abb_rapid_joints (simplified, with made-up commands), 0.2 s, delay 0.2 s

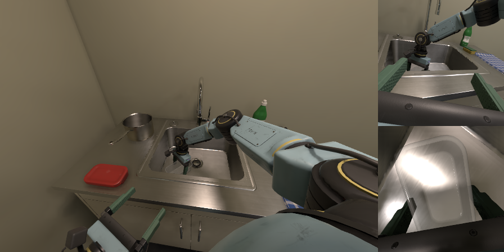R joints 73 34 -118 54 -67 49 -80, 516 -310 49, -1 17 -99, 100 4 0, 90. L joints 11 31 -54 128 -143 20 -9, 311 -64 297, 38 -92 -6, -92 -38 0, 110. Torso joints 371. Camera 91 -54 682, 66 -51 -56, -61 -79 0
T_ROB_R: MoveAbsJ [73.4,34.1,-118.2,54.4,-66.5,49.4,-80.2], v10, fine, tool0;
T_ROB_R: g_MoveTo 90.0;
T_ROB_L: MoveAbsJ [10.9,31.3,-54.0,128.2,-142.8,19.8,-8.7], v10, fine, tool0;
T_ROB_L: g_MoveTo 110.0;
Set_torso [370.8];

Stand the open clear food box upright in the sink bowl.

T_ROB_R: MoveAbsJ [72.7,33.6,-118.1,53.4,-66.4,49.1,-80.6], v20, fine, tool0;
T_ROB_R: g_MoveTo 84.1;
T_ROB_L: MoveAbsJ [10.9,31.3,-54.1,128.2,-142.7,19.7,-8.7], v10, fine, tool0;
